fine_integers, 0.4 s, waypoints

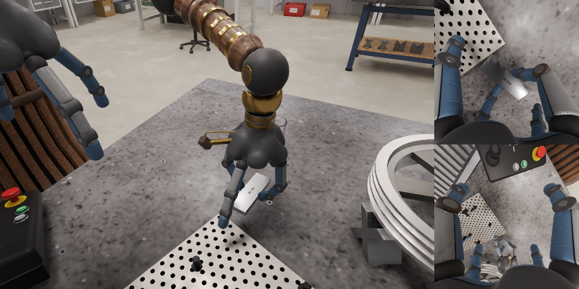R 614 -196 315, 0 0 -100, 0 100 0, 195, tips 0 -110 179, 109 0 179, 0 109 179, -109 0 179. L 865 55 74, -1 -5 -100, -99 10 0, 37, tips 0 29 178, 117 0 177, 0 -28 177, -124 0 174. Camera 1018 -362 535, -40 69 -60, 87 49 -2
61382,-19640,31495,-6,-31397,-13,19540,0,-10957,17894,10938,2,17899,1,10937,17900,-10938,2,17899,86458,5462,7363,20767,-23006,559,3686,0,2868,17804,11726,-3,17681,-39,-2778,17736,-12361,3,17437

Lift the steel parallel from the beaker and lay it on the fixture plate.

61353,-19655,31499,-2,-31413,-8,19540,0,-10956,17894,10935,2,17900,1,10935,17900,-10935,2,17900,86686,903,8709,25271,-17819,1017,2208,0,1924,17337,11686,-3,17700,-22,-1398,17103,-12952,2,17025
